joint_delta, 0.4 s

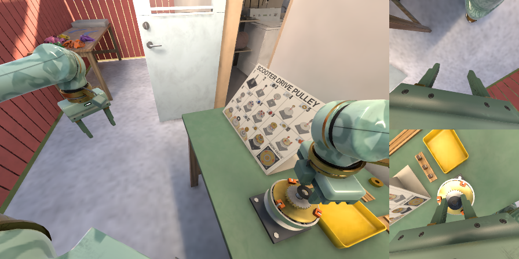R joints 111 38 -99 128 132 -119 23, 379 -177 179, 8 -24 -97, -96 -27 -1, 32. L joints 97 89 -84 116 132 -117 136, 371 450 182, 0 0 -100, -94 34 0, 67. Torso joints 320. Base. Camera 149 29 520, 67 25 -70, 35 -94 0

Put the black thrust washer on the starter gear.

R484498496501478506501490 B500500500
